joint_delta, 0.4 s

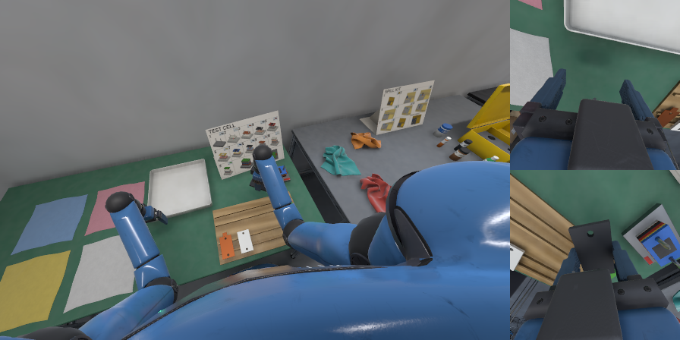R joints -5 14 97 1 -111 -46, 514 -178 921, 0 1 -100, 78 -63 -1, 56. L joints 17 9 102 0 -111 -18, 464 336 907, 0 0 -100, -1 -100 0, 94. Torso joints 741. Base. Head -17 54. Camera 100 -22 1657, 55 -17 -81, -30 -95 0

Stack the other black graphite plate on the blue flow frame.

R568555436495510264497 B500500500 E500500
